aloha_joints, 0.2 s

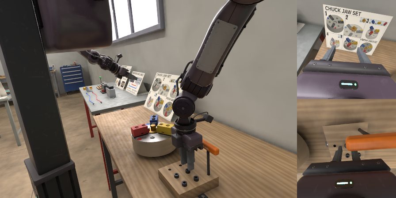R joints 58 63 -125 109 -30 -30 -40, 236 -285 851, 0 0 -100, -30 -95 0, 28. L joints 86 82 -131 106 11 -14 -95, 540 373 1060, 81 -14 -57, -18 -98 0, 70. Torso joints 935. Base. Camera -198 -628 1232, 63 73 -26, 74 -67 -10
[1.501, 1.432, -2.288, 1.852, 0.187, -0.250, -1.654, 0.64, 1.021, 1.106, -2.178, 1.902, -0.521, -0.527, -0.691, 0.25, 0.935, 0.000, 0.000, 0.000]

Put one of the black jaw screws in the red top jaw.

[1.501, 1.433, -2.288, 1.853, 0.187, -0.250, -1.655, 0.64, 0.991, 1.074, -2.179, 1.856, -0.488, -0.518, -0.700, 0.25, 0.935, 0.000, 0.000, 0.000]
